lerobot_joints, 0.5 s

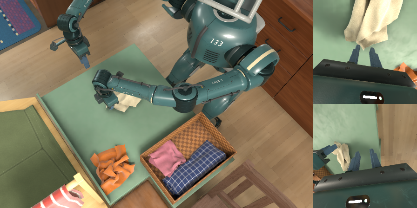R joints 107 52 -106 84 -67 81 30, 518 -271 111, 0 26 -97, -1 -97 -26, 29. L joints 94 -10 -102 48 102 -83 -123, 531 -84 43, 0 -1 -100, 0 100 -1, 29. Torso joints 247. Base. Camera 734 437 1212, -28 -31 -91, -79 61 4
{"right_j1.pos": 106.6, "right_j2.pos": 51.8, "right_j3.pos": -105.8, "right_j4.pos": 84.1, "right_j5.pos": -66.8, "right_j6.pos": 80.9, "right_j7.pos": 30.2, "right_grip.pos": 26, "left_j1.pos": 94.3, "left_j2.pos": -10.0, "left_j3.pos": -102.1, "left_j4.pos": 47.7, "left_j5.pos": 102.1, "left_j6.pos": -83.3, "left_j7.pos": -123.4, "left_grip.pos": 27, "t1.pos": 247.4, "forward.pos": 0.0, "left.pos": 0.0, "turn_left.pos": 0.0}

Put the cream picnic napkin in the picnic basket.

{"right_j1.pos": 106.6, "right_j2.pos": 51.8, "right_j3.pos": -105.8, "right_j4.pos": 84.2, "right_j5.pos": -66.8, "right_j6.pos": 80.9, "right_j7.pos": 30.2, "right_grip.pos": 26, "left_j1.pos": 91.5, "left_j2.pos": -11.4, "left_j3.pos": -102.7, "left_j4.pos": 44.6, "left_j5.pos": 100.7, "left_j6.pos": -81.9, "left_j7.pos": -124.4, "left_grip.pos": 27, "t1.pos": 247.4, "forward.pos": 0.0, "left.pos": 0.0, "turn_left.pos": 0.0}
